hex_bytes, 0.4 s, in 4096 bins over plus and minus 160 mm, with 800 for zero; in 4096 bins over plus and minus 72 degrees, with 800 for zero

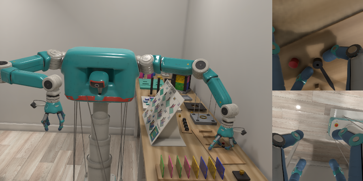R -362 538 1121, 0 100 0, 57 0 82, 67, tips 0 -40 123, 41 0 123, 0 40 123, -40 0 123. L 509 660 1225, 0 100 0, 46 0 -89, 27, tips 0 20 111, 93 0 112, 0 -20 111, -96 0 108. Base. Camera 665, 2 29 96, 100 -6 0

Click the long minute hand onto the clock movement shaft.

8008008008008008007818008008008008008008008008008008008007FF7FF804805800800D6A8007C280880080080080082F807800800800800800800
